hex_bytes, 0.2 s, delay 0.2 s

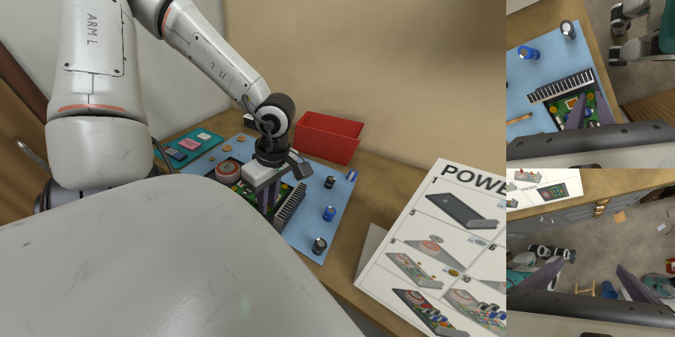R 397 224 -325, 0 100 0, 54 0 -84, 128. L 38 385 276, 0 100 0, -76 0 -65, 23. Base. Head 58 42. Camera 441, 0 67 74, 100 0 0

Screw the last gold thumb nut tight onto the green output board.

800800800800800800000800800800800800800D15800800800800800
